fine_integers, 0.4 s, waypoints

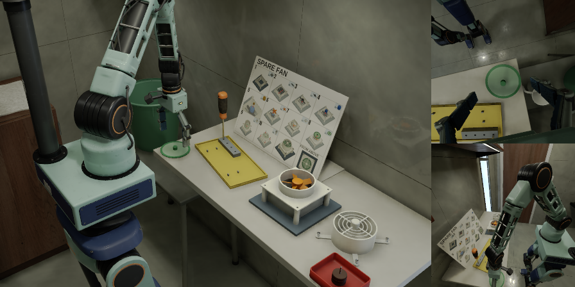R 385 256 58, 0 -1 -100, -2 100 -1, 130. Base. Camera -381 -992 955, 51 67 -54, 80 -61 0
38479,25623,5792,386,-31408,85,13046,0,0,0

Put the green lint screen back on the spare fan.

38537,25658,5648,393,-31439,-14,13047,-23,10,0
